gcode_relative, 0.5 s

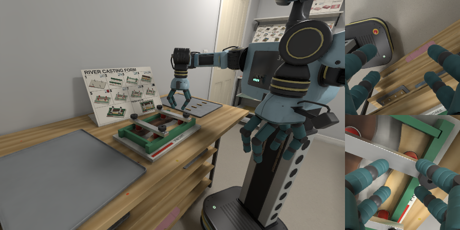R 405 -209 131, 0 0 -100, -79 61 0, 29, tips 19 -23 131, 19 22 131, -19 23 131, -19 -23 131. L 393 237 172, 0 0 -100, 98 -22 0, 56, tips 19 36 131, 19 -36 131, -19 -36 131, -19 36 131. Base. Camera 712 420 376, -37 -84 -39, -92 39 4

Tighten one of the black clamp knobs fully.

T1 G91 G1 X-15.8 Y26.6 Z0.6 A-0.2 B0.0 C49.4 S29.3
T2 G91 G1 X0.0 Y0.0 Z0.0 A0.0 B0.0 C0.0 S56.2
